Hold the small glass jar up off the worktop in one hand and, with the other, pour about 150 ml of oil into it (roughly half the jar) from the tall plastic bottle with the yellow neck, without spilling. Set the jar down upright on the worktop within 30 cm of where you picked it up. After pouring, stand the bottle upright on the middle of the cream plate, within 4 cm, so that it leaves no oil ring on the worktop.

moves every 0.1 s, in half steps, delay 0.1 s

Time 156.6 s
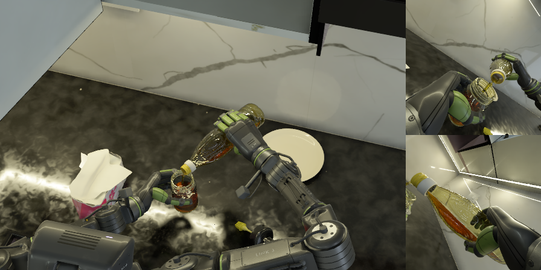C550 R497839536460558571452421538037t516521623i521575624m504572624r487575621l472589609e549803427 L473859504597522505505502400056t515495624i520424626m504422625r487421622l473423609e359855443

R500526497485500517500
R500532497482500519500
R499532498482500519500 Ll499501500
R497532497482500519500
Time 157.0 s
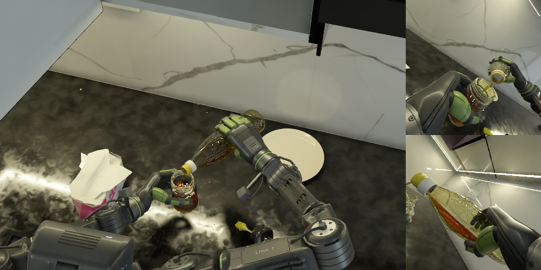C550 R497845536453560565462420547037t516521623i521575624m504572624r487575621l472589609e549804430 L473859504597522505505502400056t515495624i520424626m504422625r487421622l473423609e359855443

R495528494484500521500
R494528492484502521500
R494524492484502518500
R495514494490500510500
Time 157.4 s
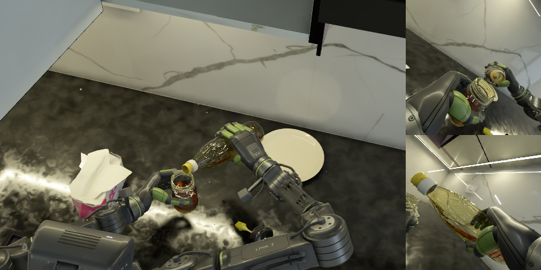C550 R496852535444560557475422557037t516521623i521575624m504572624r487575621l472589609e549806433 L473859504597522505505502400056t515495624i520424626m504422625r487421622l472424609e359855443

hold
hold
hold
hold
